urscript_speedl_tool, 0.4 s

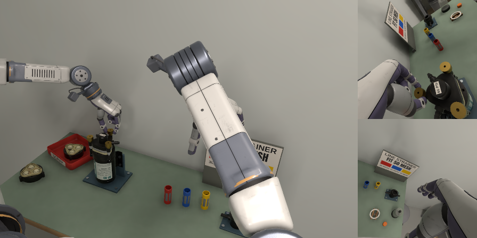R 91 401 591, 0 100 0, 67 0 74, 96, tips 15 -12 123, 21 106 124, 4 106 125, -13 107 122, -28 104 102. L -210 669 1005, -1 100 0, -99 -1 15, 8, tips 15 -31 124, 15 -63 125, 7 -44 67, -10 -42 59, -21 -41 54. Camera 875, 3 52 86, 100 -6 0

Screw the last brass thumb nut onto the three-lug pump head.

speedl(in_tool([0.000, 0.000, 0.000, 0.00, 0.00, 0.00]), a=5) # right
rq_move(0) # right
set_thumb([0.000, 0.000, 0.000]) # right
set_index([0.000, 0.000, 0.000]) # right
set_middle([0.000, 0.000, 0.000]) # right
set_ring([0.000, 0.000, 0.000]) # right
set_little([0.000, 0.000, 0.000]) # right
speedl(in_tool([0.001, 0.001, 0.001, 0.00, -0.01, 1.97]), a=5) # left
rq_move(255) # left
set_thumb([0.001, -0.013, -0.003]) # left
set_index([0.003, 0.014, -0.004]) # left
set_middle([0.000, -0.001, -0.008]) # left
set_ring([0.000, -0.001, -0.005]) # left
set_little([-0.001, -0.003, -0.005]) # left
